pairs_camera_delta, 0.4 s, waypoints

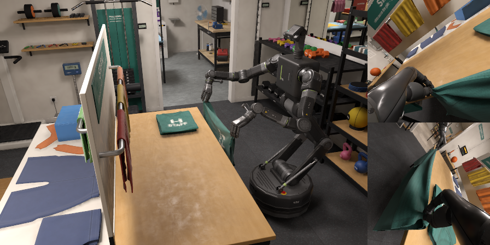R 184 -175 2420, -27 89 36, 3 38 -92, 0, tips 15 38 125, 21 51 126, 8 51 126, -12 47 122, -27 49 110. L 318 79 1894, -21 90 38, 88 1 48, 0, tips 14 -49 124, 22 -57 127, 3 -46 125, -12 -47 122, -28 -49 110. Base. Camera 1837, -3 -90 -44

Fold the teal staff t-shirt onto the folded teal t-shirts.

R: position x=-3 y=+2 z=+0 rotation rx=+0.0 ry=+0.0 rz=-0.1 thumb thumb_x=+6 thumb_y=+45 thumb_z=-27 index index_x=-3 index_y=-26 index_z=-13 middle middle_x=-4 middle_y=-13 middle_z=-7 ring ring_x=+0 ring_y=+0 ring_z=+0 little little_x=+0 little_y=+0 little_z=+0 | L: position x=-3 y=+2 z=+0 rotation rx=+0.1 ry=+0.6 rz=-0.1 thumb thumb_x=+8 thumb_y=-41 thumb_z=-26 index index_x=-3 index_y=+30 index_z=-15 middle middle_x=+2 middle_y=+11 middle_z=-7 ring ring_x=+0 ring_y=+0 ring_z=+0 little little_x=+0 little_y=+0 little_z=+0 | base forward=+66 left=+2 turn_left=+0.0
